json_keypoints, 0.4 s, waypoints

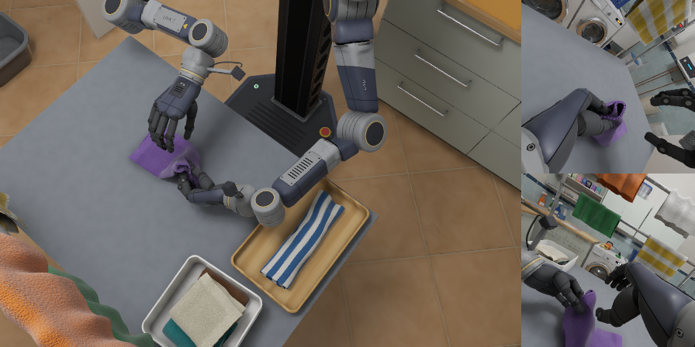R 523 68 176, 50 20 -85, 86 4 51, 50, tips 15 15 124, 21 80 125, 4 80 125, -12 80 122, -28 82 109. L 541 99 97, -40 -90 -18, -87 32 37, 2, tips 14 -44 125, 20 -58 127, 4 -63 126, -13 -68 122, -28 -75 109. Base. Camera 766 494 1099, -30 -23 -93, -61 79 0
{"right": {"points": [463.4, 44.0, 277.3, 492.8, 66.4, 157.9, 553.0, 69.3, 193.8], "thumb": [15.1, 14.5, 124.1], "index": [21.0, 79.8, 125.4], "middle": [3.7, 79.6, 125.3], "ring": [-12.2, 79.6, 121.8], "little": [-27.7, 81.8, 109.1]}, "left": {"points": [589.2, 207.1, 118.3, 531.4, 102.8, 101.2, 550.4, 95.8, 93.2], "thumb": [14.1, -43.9, 125.0], "index": [20.5, -58.1, 127.4], "middle": [4.0, -63.3, 126.1], "ring": [-12.7, -67.8, 121.9], "little": [-27.8, -75.3, 109.1]}, "base": [0.0, 0.0, 0.000]}

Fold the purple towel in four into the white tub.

{"right": {"points": [460.6, 27.3, 294.6, 486.2, 51.9, 174.7, 547.2, 56.1, 209.1], "thumb": [14.9, 14.0, 123.8], "index": [21.0, 79.9, 125.3], "middle": [4.2, 79.8, 125.8], "ring": [-12.1, 79.6, 121.8], "little": [-27.7, 82.0, 109.1]}, "left": {"points": [588.8, 206.8, 122.8, 532.4, 102.3, 103.1, 550.0, 96.0, 96.0], "thumb": [19.4, -80.5, 105.5], "index": [19.3, -32.2, 116.3], "middle": [3.6, -61.5, 126.1], "ring": [-12.7, -67.9, 122.0], "little": [-27.7, -75.3, 109.1]}, "base": [-0.1, 0.2, 0.000]}
